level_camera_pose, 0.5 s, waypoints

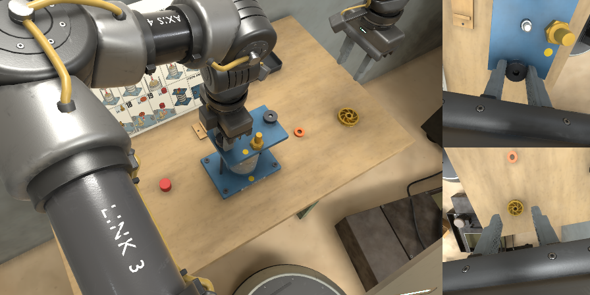R 296 513 495, 0 100 0, -50 0 86, 44. L 21 555 335, 0 100 0, 48 0 -88, 29. Camera 739, 2 87 49, 100 -3 0
R574628374500600500450500586044 L505639334500600500548500412029

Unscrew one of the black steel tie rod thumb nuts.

L505639334500600500600500496018
